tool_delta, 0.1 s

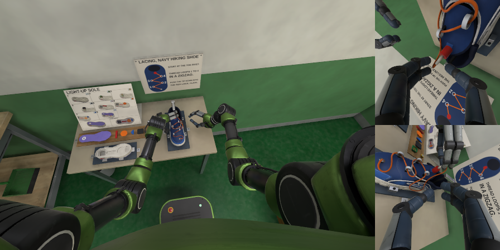R 28 826 523, -84 37 40, -9 -82 57, 13, tips 0 -16 145, 12 14 146, -12 14 147. L -91 827 554, 53 51 68, -80 57 19, 26, tips 0 23 146, 12 -21 146, -12 -19 146. Base. Head -8 60. Camera 1003, 0 87 50, 100 0 0

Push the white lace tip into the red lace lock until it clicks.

R502500499500500500500t500500500i500500500m500500500 L498497494500500500501t500500500i500500500m500498500 B500500500
